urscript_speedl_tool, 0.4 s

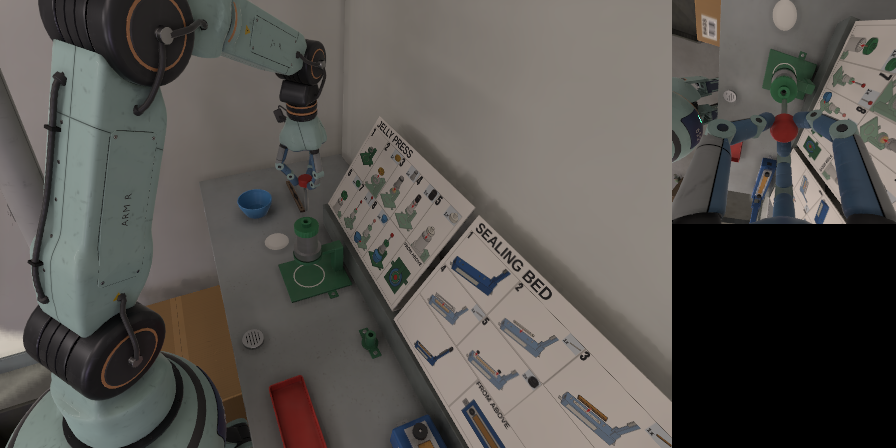R -63 483 695, -1 100 -1, 99 1 14, 25, tips 0 -20 146, 18 10 146, -18 10 146. Base. Camera 1571, 1 66 75, 100 -1 0

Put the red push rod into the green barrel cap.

speedl(in_tool([0.003, -0.001, 0.011, 0.00, 0.00, 0.00]), a=5)
rq_move(237)
set_thumb([0.000, 0.000, 0.000])
set_index([0.000, 0.000, 0.000])
set_middle([0.000, 0.000, 0.000])
set_base([0.000, 0.000, 0.000])
